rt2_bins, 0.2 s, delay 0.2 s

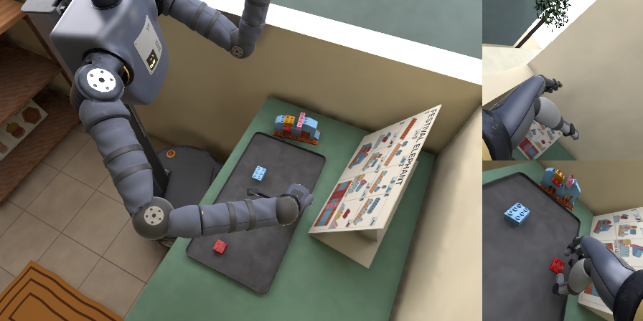R 563 -284 812, 0 0 -100, 38 92 0, 27, tips 16 18 106, 16 76 108, 6 44 74, -10 40 66, -21 39 59. L 600 9 1360, 30 -95 -1, -95 -30 5, 96, tips 15 12 123, 21 -106 124, 4 -106 125, -13 -107 122, -28 -104 102. Camera 520 -726 1785, -12 51 -85, 99 14 -5

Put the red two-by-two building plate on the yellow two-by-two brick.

0 128 128 124 128 128 127 184 128 128 128 128 128 128 128 128 128 128 128 128 128 128 128 128 128 128 128 128 128 0 128 128 128 128 128 128 128 128 128 128 128 128 128 128 128
